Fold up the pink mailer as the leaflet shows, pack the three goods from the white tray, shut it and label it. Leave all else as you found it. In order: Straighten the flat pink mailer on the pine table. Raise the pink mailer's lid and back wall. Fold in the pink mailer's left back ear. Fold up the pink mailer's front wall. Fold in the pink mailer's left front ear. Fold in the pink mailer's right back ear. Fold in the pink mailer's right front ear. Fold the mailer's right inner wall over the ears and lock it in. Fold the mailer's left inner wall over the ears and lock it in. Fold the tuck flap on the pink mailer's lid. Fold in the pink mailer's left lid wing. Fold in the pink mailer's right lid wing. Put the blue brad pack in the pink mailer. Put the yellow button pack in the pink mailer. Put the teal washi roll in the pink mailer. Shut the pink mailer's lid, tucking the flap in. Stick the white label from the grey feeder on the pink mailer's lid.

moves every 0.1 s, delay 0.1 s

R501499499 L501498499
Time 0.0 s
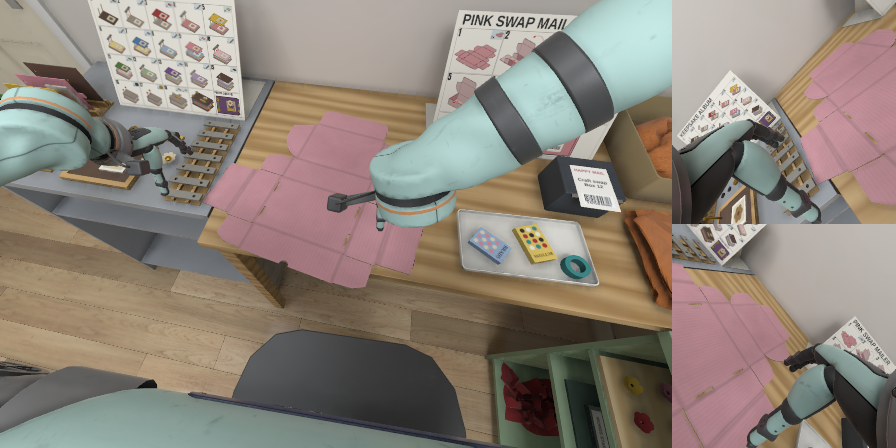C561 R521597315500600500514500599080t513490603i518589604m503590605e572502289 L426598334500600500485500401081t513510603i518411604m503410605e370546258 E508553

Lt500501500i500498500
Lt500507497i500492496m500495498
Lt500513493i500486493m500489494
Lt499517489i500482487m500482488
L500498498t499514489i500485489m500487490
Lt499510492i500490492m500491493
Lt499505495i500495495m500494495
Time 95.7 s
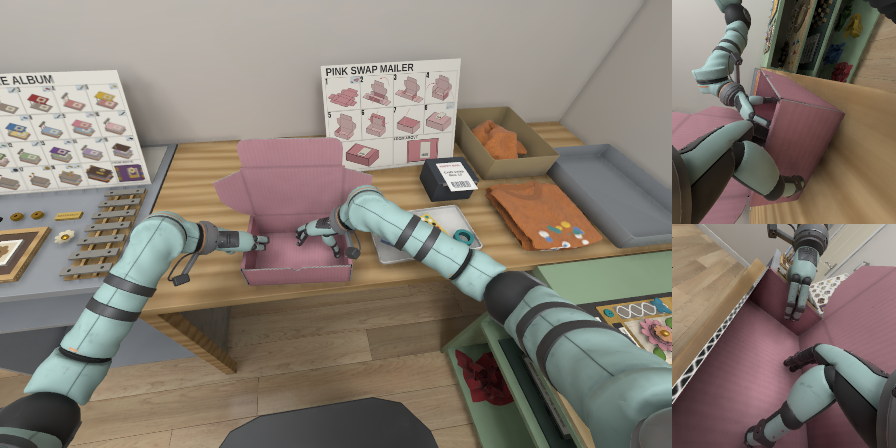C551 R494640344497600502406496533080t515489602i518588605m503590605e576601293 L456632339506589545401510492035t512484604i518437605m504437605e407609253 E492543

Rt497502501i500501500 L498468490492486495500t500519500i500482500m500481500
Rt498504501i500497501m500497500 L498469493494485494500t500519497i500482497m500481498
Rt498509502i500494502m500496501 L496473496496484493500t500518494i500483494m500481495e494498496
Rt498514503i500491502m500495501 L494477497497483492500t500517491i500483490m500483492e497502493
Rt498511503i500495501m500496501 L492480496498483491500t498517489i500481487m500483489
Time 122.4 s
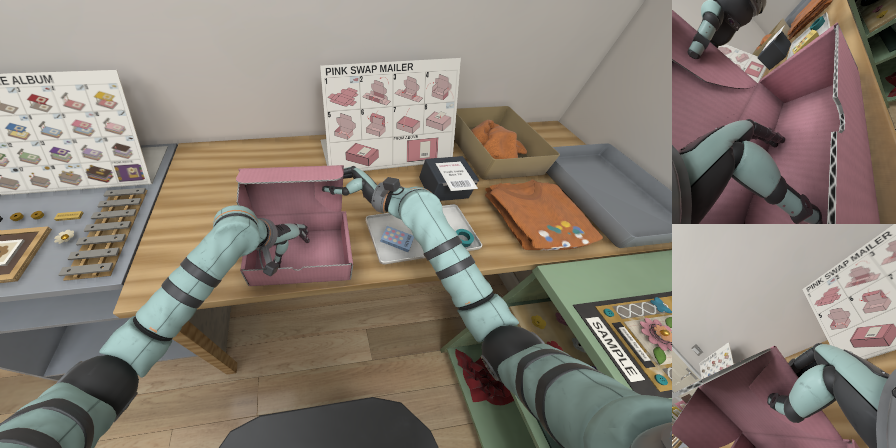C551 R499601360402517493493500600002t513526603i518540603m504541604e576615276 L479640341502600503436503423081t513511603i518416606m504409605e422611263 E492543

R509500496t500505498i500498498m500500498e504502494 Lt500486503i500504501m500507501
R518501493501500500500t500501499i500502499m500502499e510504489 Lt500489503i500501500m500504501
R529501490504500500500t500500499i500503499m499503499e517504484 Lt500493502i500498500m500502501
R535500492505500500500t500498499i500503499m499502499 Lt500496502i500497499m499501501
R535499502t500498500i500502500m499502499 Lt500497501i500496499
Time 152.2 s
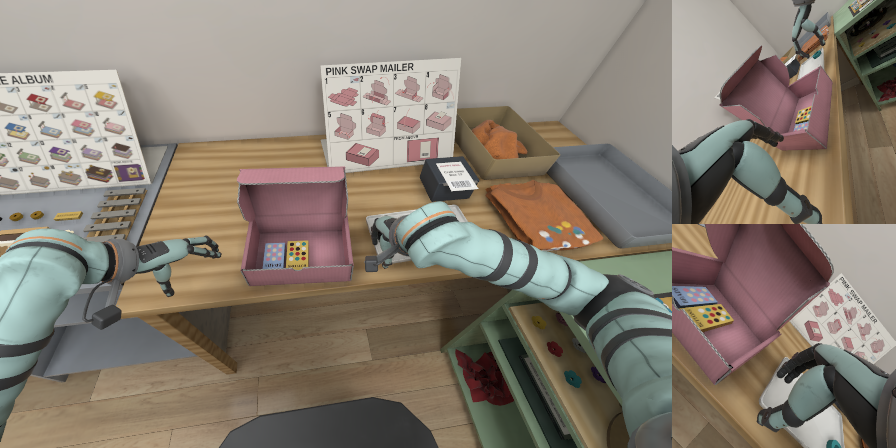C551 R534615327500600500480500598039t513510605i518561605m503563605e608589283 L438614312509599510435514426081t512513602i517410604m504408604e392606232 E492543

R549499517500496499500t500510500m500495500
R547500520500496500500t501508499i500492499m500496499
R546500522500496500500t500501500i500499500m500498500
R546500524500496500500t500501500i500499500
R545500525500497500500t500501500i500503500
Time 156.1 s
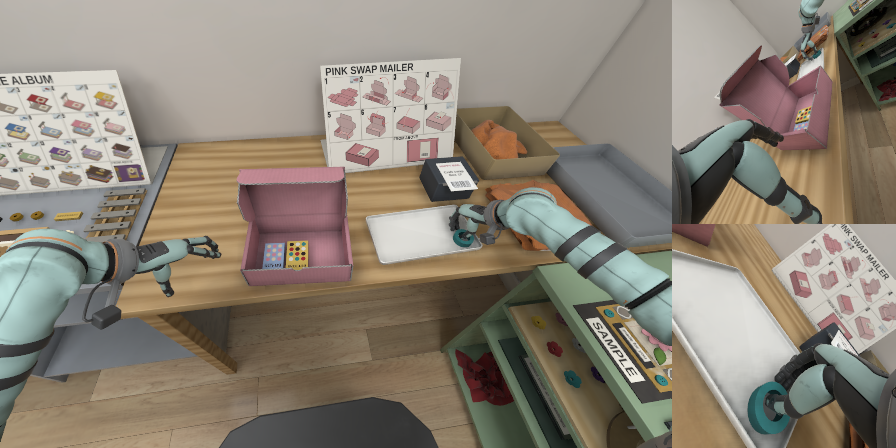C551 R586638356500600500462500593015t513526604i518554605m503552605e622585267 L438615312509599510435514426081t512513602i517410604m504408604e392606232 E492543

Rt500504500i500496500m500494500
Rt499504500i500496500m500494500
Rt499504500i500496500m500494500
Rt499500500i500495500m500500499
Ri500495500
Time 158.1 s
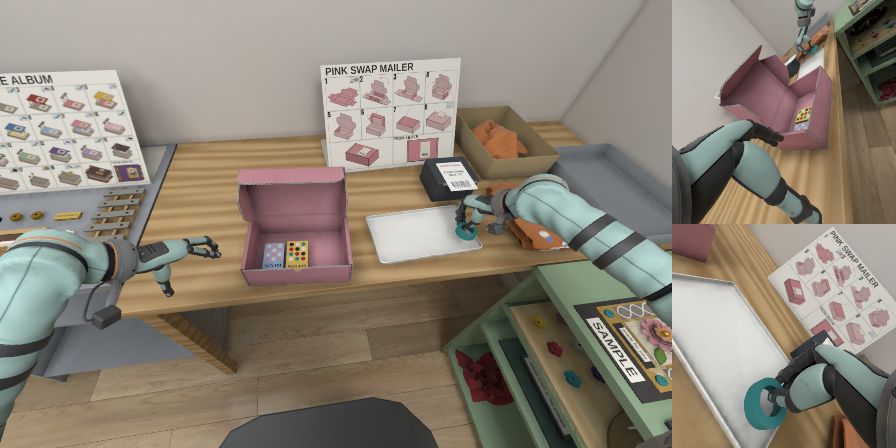C551 R583626353500600500463500593002t514531604i517547605m503545606e626577266 L438615312509599510435514426081t512513602i517410604m504408604e392606231 E492543

R462477474500505500500 L499499498
R456484475500505500500
R455488476500504501500
R454491477499504501500
R453492479499504500500
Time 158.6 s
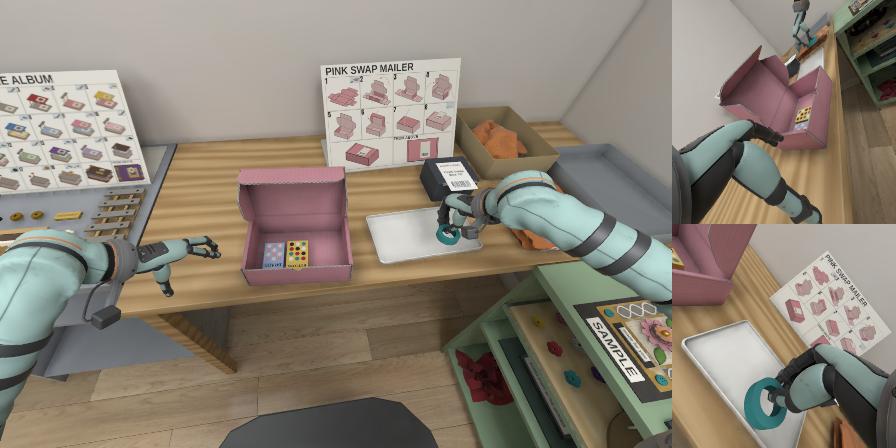C551 R562616340500600500472500596002t514531604i517547605m503545606e624578271 L438615312509599510435514426081t512513602i517410604m504408604e392606232 E492543

R452494480500504500500
R451495481500504501500
R451495484500504501500
R451496487499504500500e458520529
R450498489499504500500t499512496m500493497e452519529
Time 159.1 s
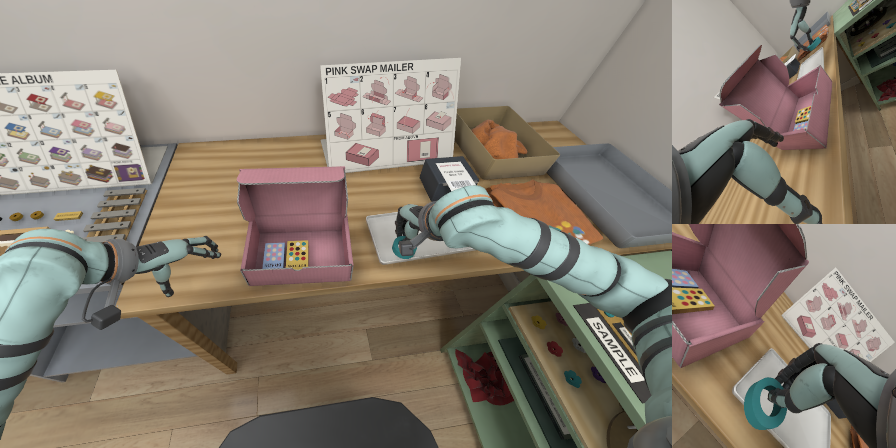C551 R538614332500600500479500598002t514531604i517547605m503545606e611586283 L438615312509599510435514426081t512513602i517410604m504408604e392606232 E492543

R449499492500505500500
R449499496500506501500
R450499501500506501500
R454501510500505500500
R461504520500505500500
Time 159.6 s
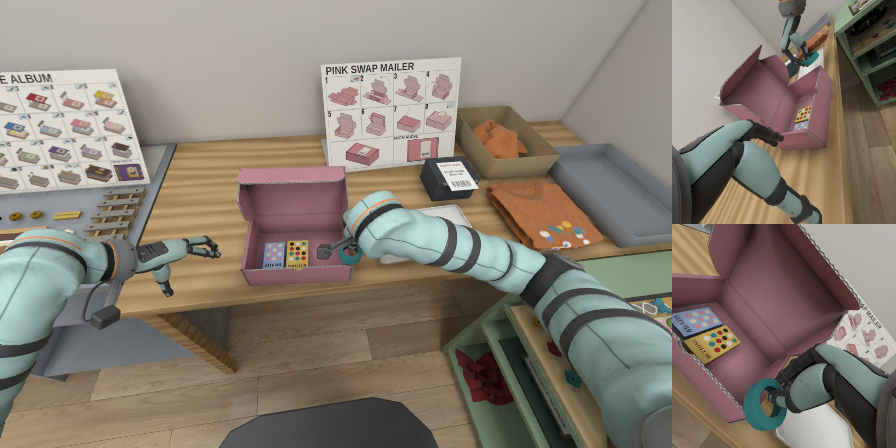C551 R510614329500600499489501599002t513531605i517547605m503544606e583593297 L438614312509599510435514426081t512513602i517410604m504408604e392606231 E492543

R474514525
R487527525
R496539516
R501544506501500501500
R503538500e504509492
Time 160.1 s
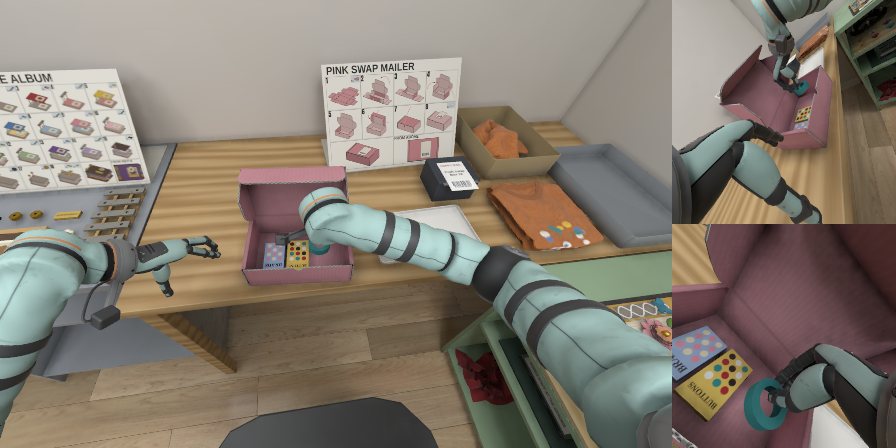C551 R497626340501600499493501600002t513531605i517547605m503544606e570594299 L438614312509599510435514426081t512513602i517410604m504408604e392606231 E492543

R503527499
R502514499
hold
hold
hold
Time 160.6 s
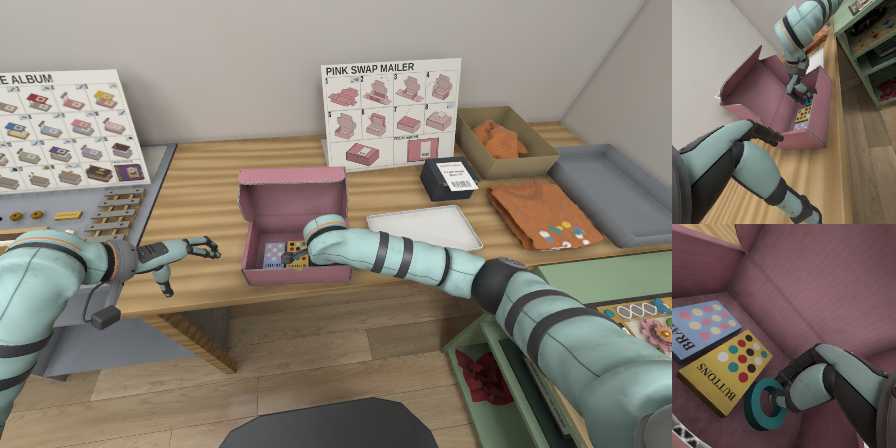C551 R497639341500600500493500600002t513531605i517547605m503544606e571597297 L438615312509599510435514426081t512513602i517410604m504408604e392606231 E492543

hold
R502499500
R503499500t499512496i500494498m501493496 L502498499
hold
hold
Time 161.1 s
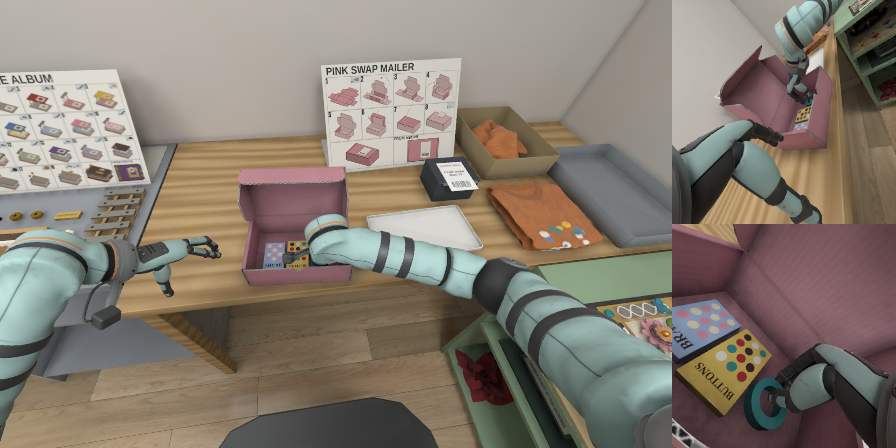C551 R497639341500600499493501600002t513531605i518547605m503544605e571597297 L438614312509599510435514426081t512513602i517410604m504408604e392606231 E492543

R501499499
hold
Rt499509497i500496498m501495497
Rt500503499i500499499m500498499
Rt500499500i500501500m500501500
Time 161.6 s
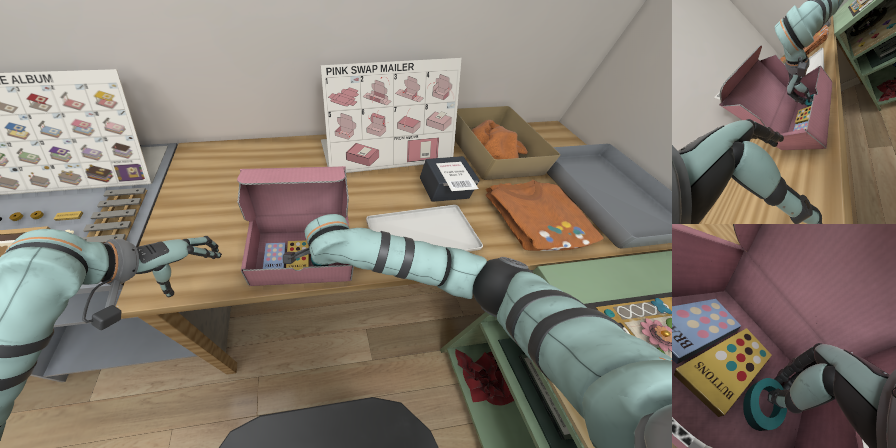C551 R497639341500600500493501600002t513530605i518547605m503544605e571597296 L438614312509599510435514426081t512513602i517410604m504408604e392606231 E492543

Rt500499500i500501500m500501500
Rt500498500i500502500m500502500
Rt500498500i500503500m500502500
Rt500494500i500506500m500507500
Rt500492500i500508501m500511500
Rt500492500m501509500
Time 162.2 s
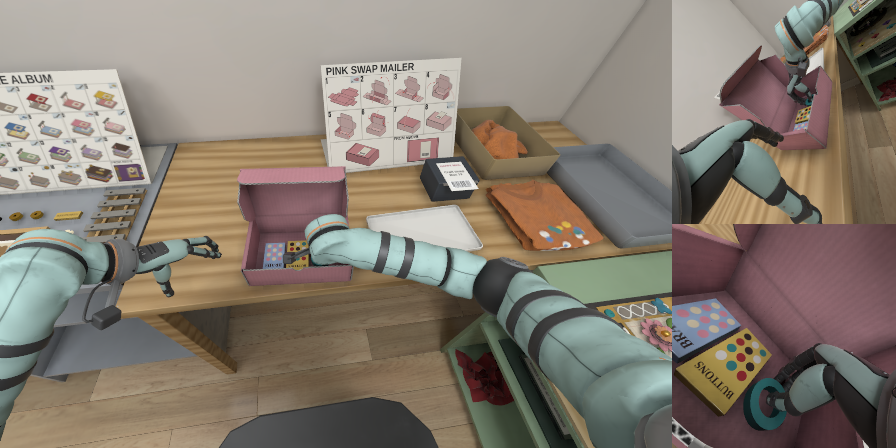C551 R497639341500600499493501600015t513524605i518553605m502551605e571597296 L438614312509599510435514426081t512513602i517410604m504408604e392606231 E492543

Rt500496500i500504500
Rt499500500
hold
R501496499
R501484499t500501500
R501470499
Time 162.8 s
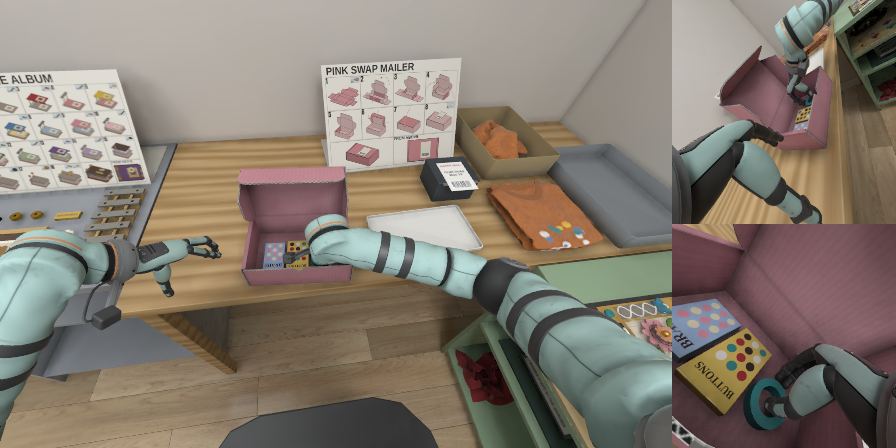C551 R497638341500600499493501600022t512521605i518557605m503556605e571597297 L438614312509599510435514426081t512513602i517410604m504408604e392606231 E492543

R499458499e497488510
R498454499e494485512
R499469499
R500488499
hold
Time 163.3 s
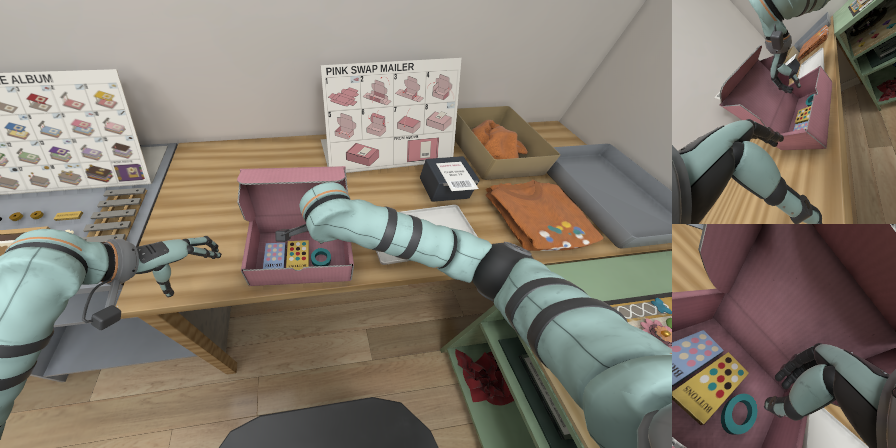C551 R497620341500600500493500600022t512522605i518557605m503556605e570592300 L438614312509599510435514426081t512513602i517410604m504408604e392606231 E492543

hold
R504493479502498502500t500498500i500502500m500503500
R506485459503495505500t500496500i500504500m500504500
R504474459502494507500m500504500
R501465469501493509500
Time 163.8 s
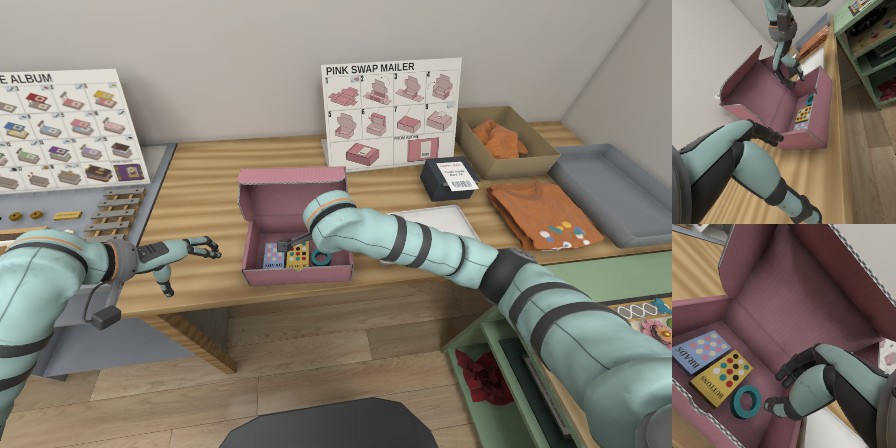C551 R498617332496600502490498599025t512521605i518558605m503558605e573595298 L438614312509599510435514426081t512513602i517410604m504408604e392606231 E492543

R497457482498493511500
R494452492496495512500
R493450497495495512500
R494453498494496512500
R495461502490500510500
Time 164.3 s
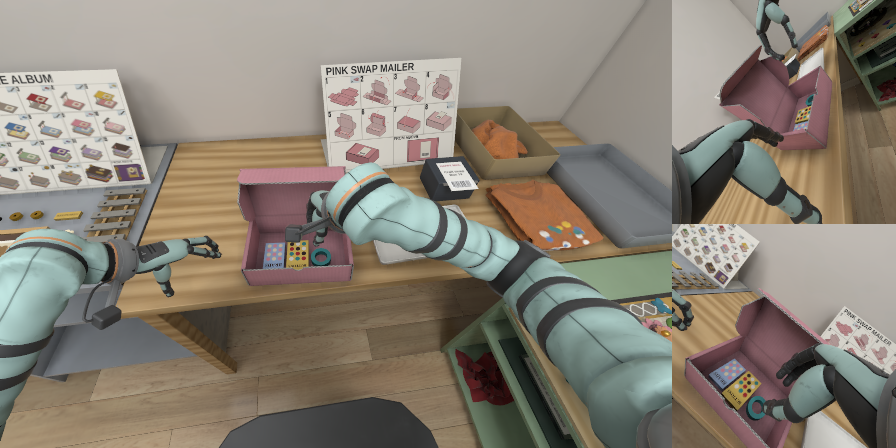C551 R495594323476597497479498598030t512518605i518561605m503561605e575590301 L438614312509599510435514426081t512513602i517410604m504408604e392606231 E492543

R495469508486504506500
R495475515484507504500
R495479521484507503500
R495483525484507503500
R496487527484507504500e487487506
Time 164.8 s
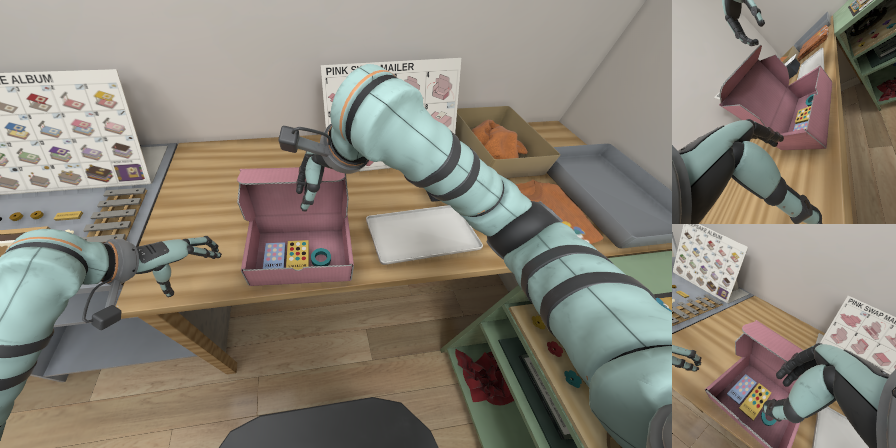C551 R491578329464590476486521597030t512518605i518561605m503561605e572575309 L438614312509599510435514426081t512513602i517410604m504408604e392606231 E492543

R496492528485507503500e485492504 L501498499
R496497530487506502500
R494503537493503501500
R493509542499500499500
R495519533501499496500
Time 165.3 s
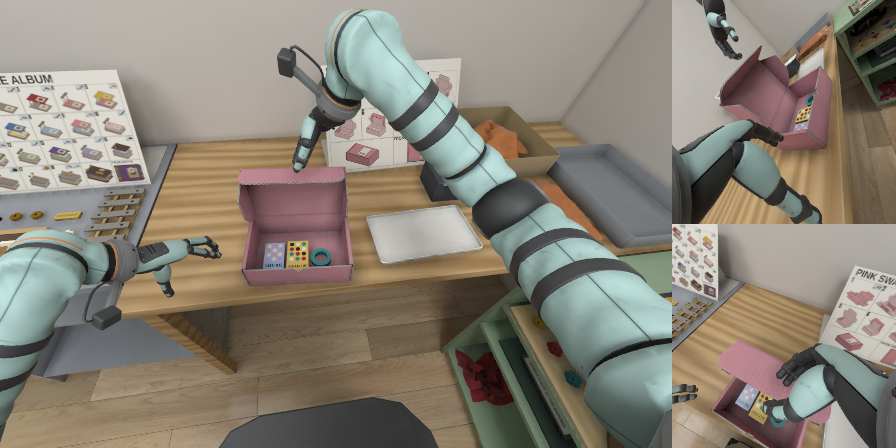C551 R488575346457579457494545589030t512518605i518561605m503561605e563569312 L438614312509599510435514426081t512513602i517410604m504408604e392606231 E492543

R497525519502498495500
R500517507
hold
R502500499
R501499499
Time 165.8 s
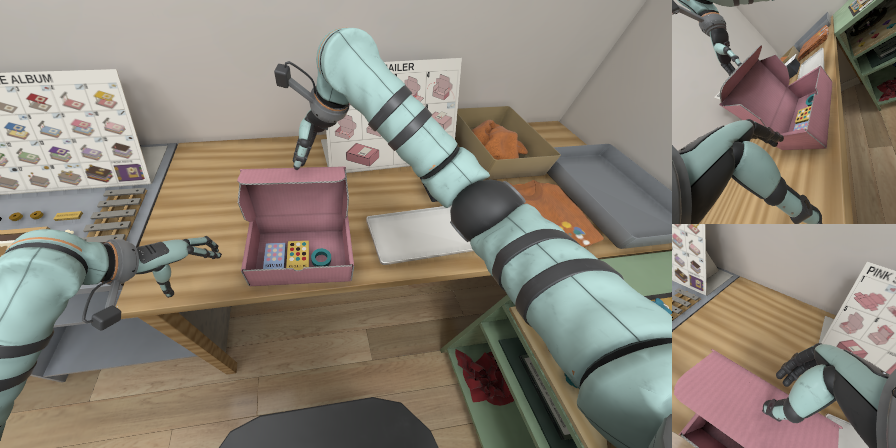C551 R486584356462582457494544590030t512518605i518561605m503561605e557570311 L438614312509599510435514426081t512513602i517410604m504408604e392606231 E492543

R501500499
R501508498e497508498
R501516498500500499500e497513496
R501518496501499498500
R502518493503499498500
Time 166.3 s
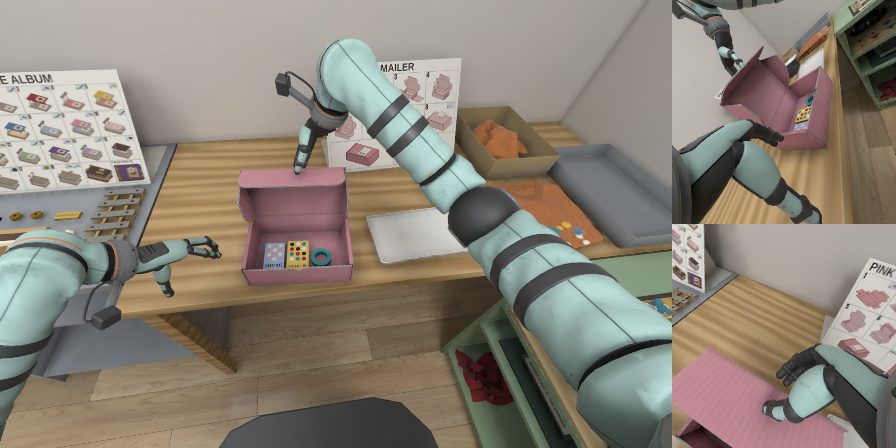C551 R486587356462582457494544590031t512517605i518561605m503561605e557573311 L438614312509599510435514426081t512513602i517410604m504408604e392606231 E492543

R502512485509499496500t500503499
R502507477514498494500
R501506474517498494500t499505499
R501506474518498495500t499505499
R502508475517498495500i500498500m500498500
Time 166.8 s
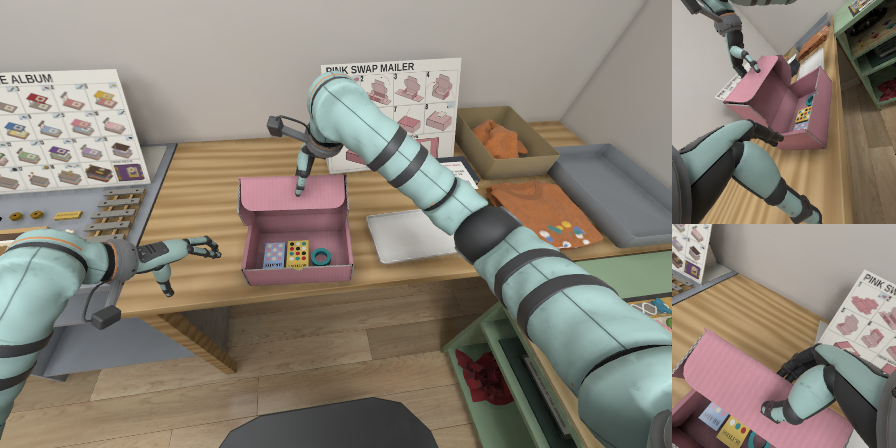C551 R487594348470592473495527596032t513516604i518561605m503562605e562581308 L438614312509599510435514426081t512513602i517410604m504408604e392606231 E492543

R501510476517499495500t500507499i499496499m500496499
R501512478517500495500m500495499
R502513479517500495500
R502515480517500496500
R501516481517500496500i500498500
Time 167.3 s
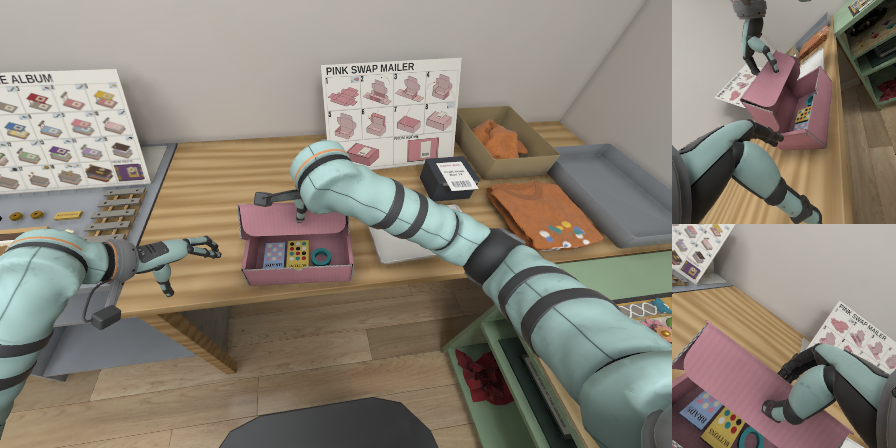C551 R487599337480598505495494600031t513517604i517559605m504562605e566588304 L438614312509599510435514426081t512513602i517410604m504408604e392606232 E492543

R501518482517501495500
R501519484517502495500
R501520485517502496500
R501521487516502496500
R501521488515502496500
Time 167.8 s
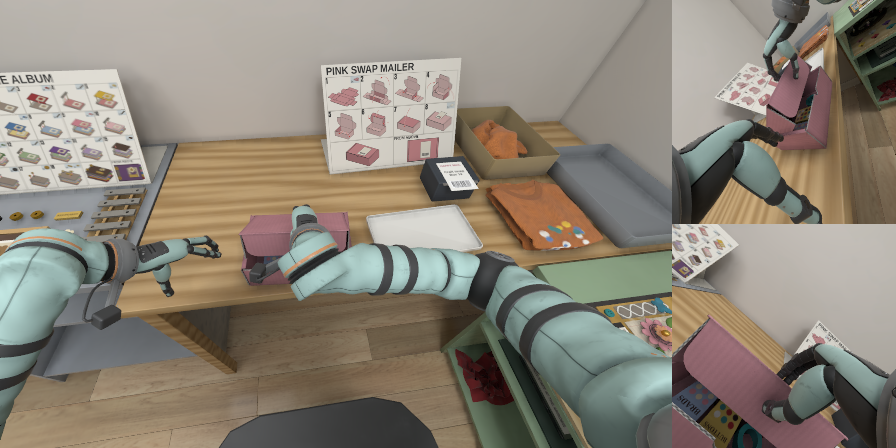C551 R488609330488592537495463593030t513517604i517559605m503561605e566597298 L438614312509599510435514426081t512513602i517410604m504408604e392606232 E492543

R501520490513503496500
R501515493507502496500
R501508495499501497500
R501505495491501498500t501506499
R500503494485500499500e495504496
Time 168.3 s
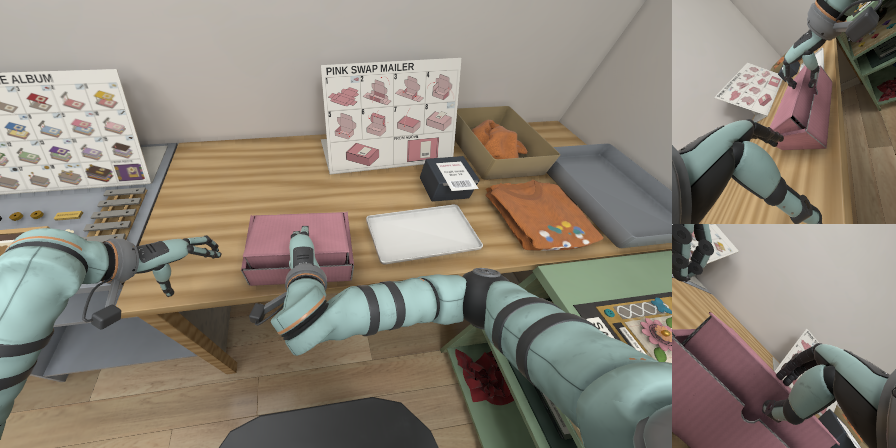C551 R488617326496585552495448585030t513518604i517559605m503561605e564602294 L438614312509599510435514426081t512513602i517410604m504408604e392606232 E492543

R500500494482500499500t501503500i500499500m500497499e494504496
R501500496481500499500t500502500m500498500e492505494
R501504496482500499500m500499500e493506494
R501509495484500499500t499497500i500502500m500501500e494505495
R501509496490500499500
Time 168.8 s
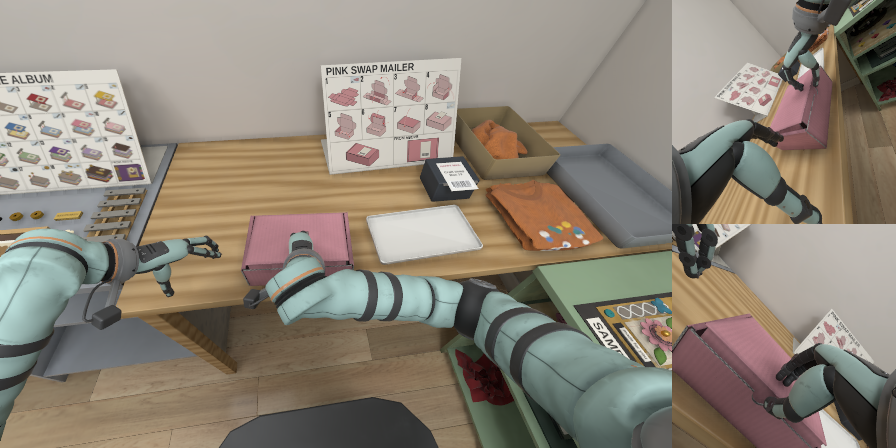C551 R488620322498597522494478597026t514521604i517558605m503561605e561605290 L438614312509599510435514426081t512513602i517410604m504408604e392606232 E492543

R501507499
Rm500499500
hold
Ri500501501
hold
R501498499 L501498500t500497501i500503501m500503501
R501489499m500499500 L503497504499500501500t500492502i500509501m500508501
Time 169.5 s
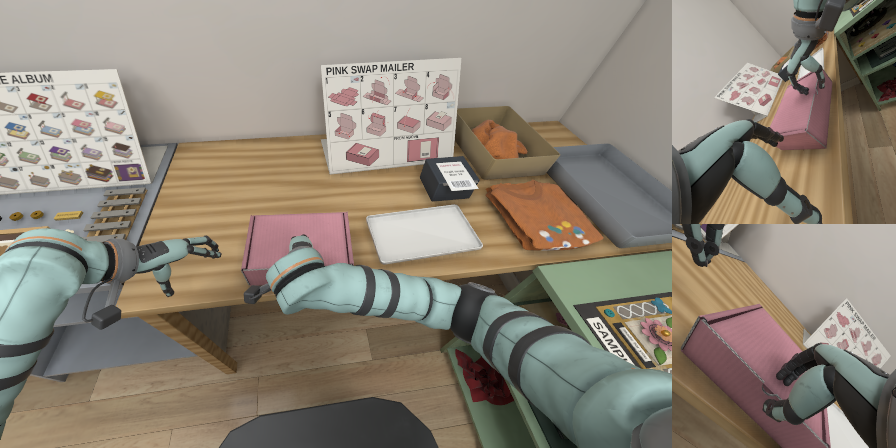C551 R488623321499599514494486599029t513518604i517560605m503561605e561606289 L438614312509599510435514426081t512513602i517410604m504408604e392606232 E492543

R504478500502501500500i501501500 L505497508t500488502i500512501m500512501
R517474503507503500500 L506496509499501501500i500511500m500511500
R532476506512504501500e524498502 L506495509499501502500t500488500i500510499m500512500
R542482509514504501500e539492505 L506495509498501502500t500487500i500511500m500512500
R547488511513504500500i499500500e547488505 L506496510498501502500t500488500i500505500m500512500
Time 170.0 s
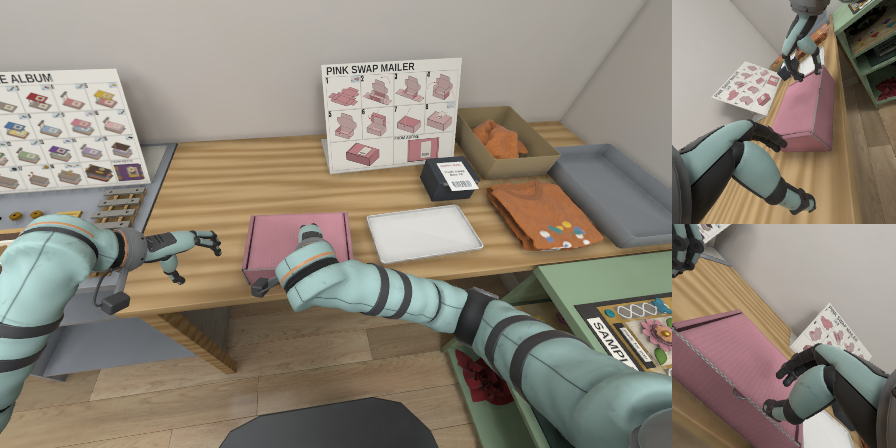C551 R495613323499597523497477597029t513518604i518561606m503560605e564607288 L440613316507599508434511426065t513500604i517425605m504422605e393604238 E492543

R549493512511503499500e553483504 L506496510499501502500t500494500i500505500m500505500
R549497512510502499500e557477501 L505496510499501502500t501500500i501500500
R549499512509501500500e558471498 L505496509498501501500t501491500i500508500m500502500
R549500512508501500500e557466494 L506496509499501501500t500499500i500502500
R549500512507501500500e553464489 L506496509499501502500t500492500i500505500m500503500
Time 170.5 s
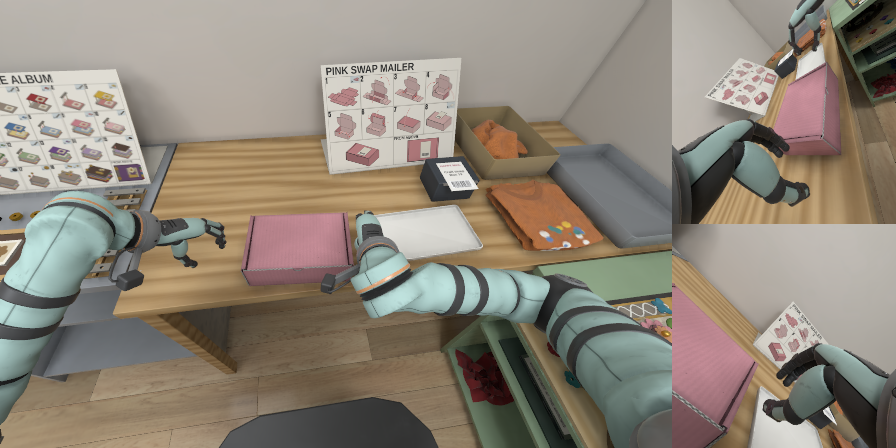C551 R523610331500590544501456590029t513518604i517561606m503560605e600592288 L443612322504600504432506427042t513488605i518435605m504432605e393601248 E492543

R549499512506500500500e549461484 L505495509499501502500t499502500i500498500m500501500
R550500512506500499500e545461480 L505496509498501501500
R549500512507501499500e539461479 L505496509498501501500
R549500512507501500500 L505496509499501502500
R549500512507501500500 L505496509499501502500
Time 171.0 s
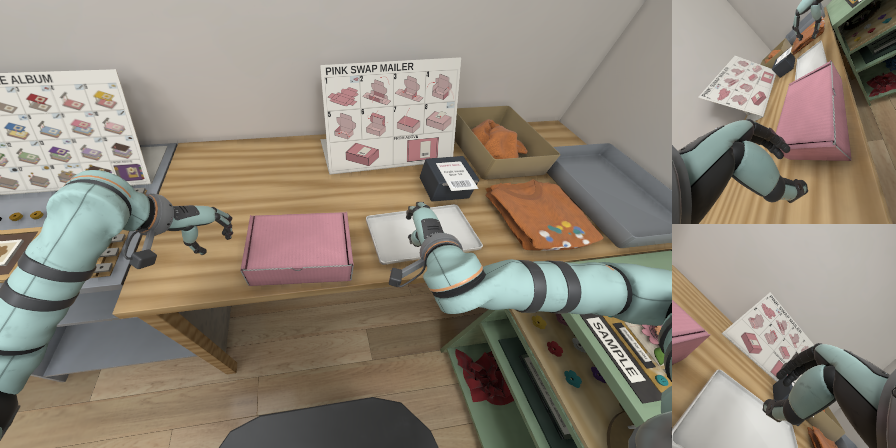C551 R550610339501583556502444583029t513518604i517561606m503560605e623571277 L445611328501600501430501428042t513488605i518434605m504434605e395598256 E492543

R548501513507500500500 L504496509499501502500
R548501514507500500500e516471480 L504496510499501502500
R548501514507501500500e511475484 L505496510499501501500
R547501516508501499500e508483486 L505497509498501501500
R545502518510500499500e505491490 L504497509498501502500
